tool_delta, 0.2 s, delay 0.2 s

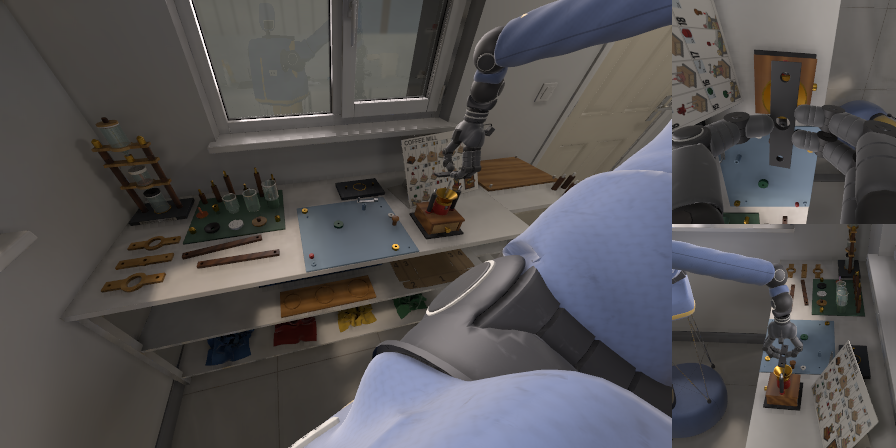R 412 391 708, -1 100 -1, 18 -1 -98, 20, tips 0 -23 159, 15 20 160, -15 20 160. Base. Camera 628, 0 66 75, 100 0 0

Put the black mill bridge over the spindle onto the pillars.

R503499514501501501485t500514492i500490496m500489495 B500500500
